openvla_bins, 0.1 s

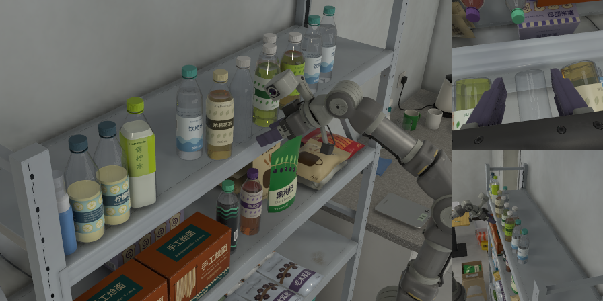R 105 -40 1449, -69 32 65, -50 44 -75, 62. Camera 2520, 3 -85 -52

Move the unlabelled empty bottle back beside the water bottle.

128 127 128 128 128 128 168
